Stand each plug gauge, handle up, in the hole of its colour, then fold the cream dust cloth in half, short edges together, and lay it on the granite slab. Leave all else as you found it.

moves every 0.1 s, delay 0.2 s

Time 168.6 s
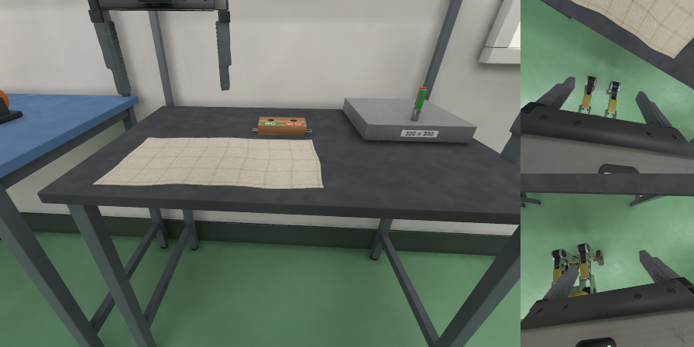C531 R578530308500600500598500518110e614494248 L473517329500600500598500517110e439479268 E490531

hold
R500498500 L500498500
R500494500e500494500 L500494500e500494500
R500489500e500488500 L500489500e500487500
R500483500e500482500 L500483500e500482500
R500478500e500479500 L500478500e501480500
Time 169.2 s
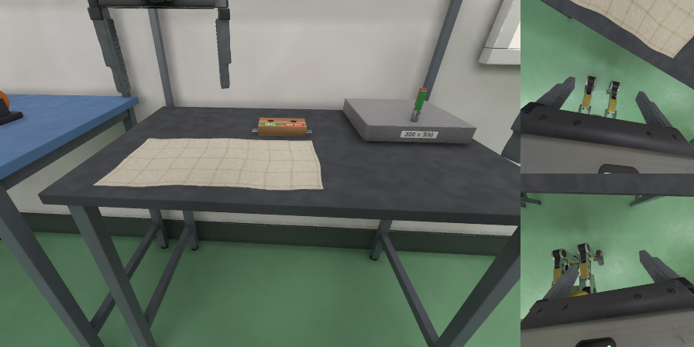C531 R578530308500600500598500518110e614495248 L473517329500600500598500517110e439480268 E490531

R500474500e498477500 L500474500e502479501
R500475500e499477500 L500475500e502480501
R500478500e499479500 L500478500e500480500
R500481500e500481500 L500482500e499480500
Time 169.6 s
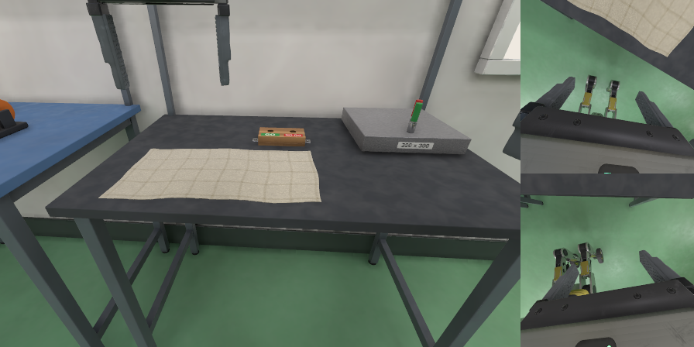C531 R578528308500600500598500518110e614493248 L473515329500600500598500518110e440479268 E490531

R500481500e500481500 L500481500e499480500
R500480500e500480500 L500479500e500480500
R500481500e500480500 L500480500e500480500
R500480500e500480500 L500481500e500480500
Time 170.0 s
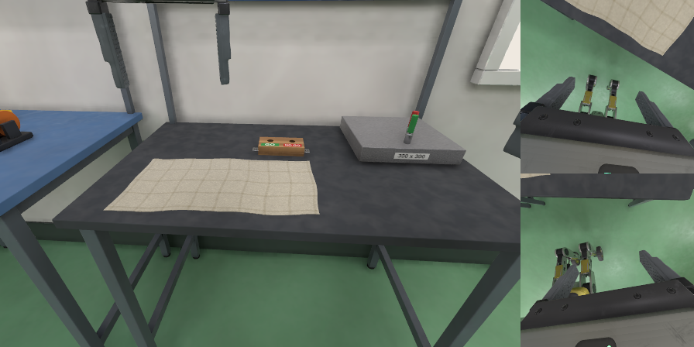C531 R578528308500600500598500518110e614493248 L473515329500600500598500518110e439479268 E490531

R500480500e500480500 L500480500e500480500
R500481500e501481500 L500481500e500480500
R500482500e501481500 L500482500e500480500
R500480500e500480500 L500480500e500480500
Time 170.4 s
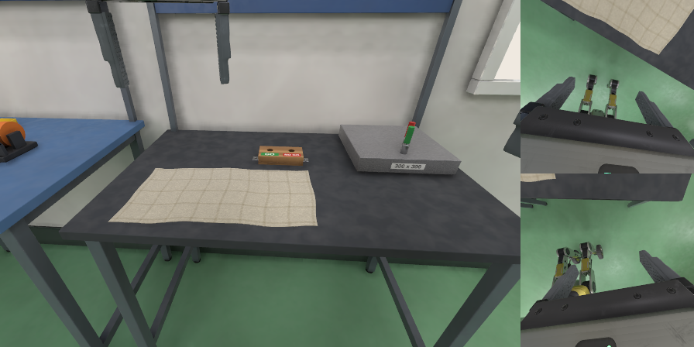C531 R578528308500600500598500518110e614493248 L473516329500600500598500517110e439479268 E490531

R500480500e500480500 L500479500e500480500
R500480500e500480500 L500480500e500480500
R500481500e500480500 L500481500e500480500
R500482500e501481500 L500483500e499480500
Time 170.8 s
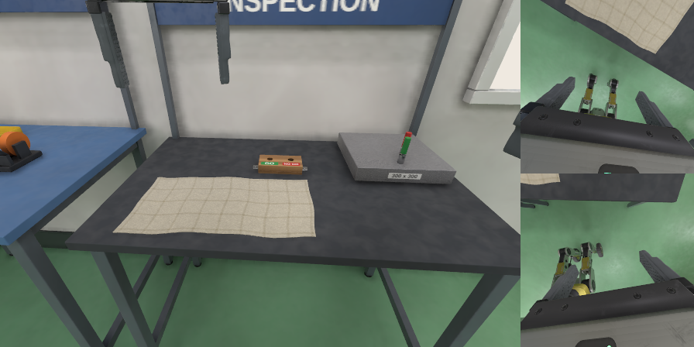C531 R578528308500600500598500518110e614493248 L473515329500600500598500517110e439479268 E490531

R500486500e502483500 L500486500e497480500
R500492500e502489500 L500492500e498486500
hold
hold
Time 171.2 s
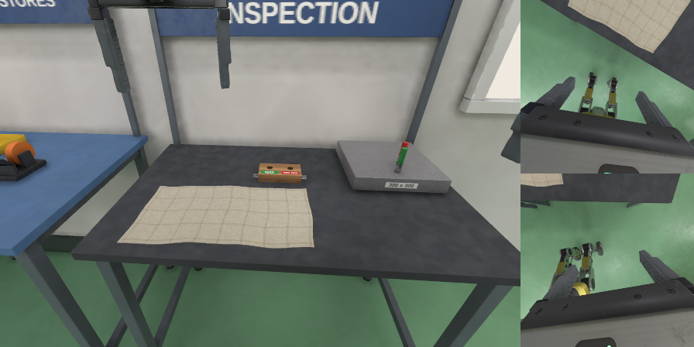C531 R578530308500600500598500518110e614494249 L473518329500600500598500517110e439479268 E490531

hold
hold
L500499500
R502501499 L497500499500501499500
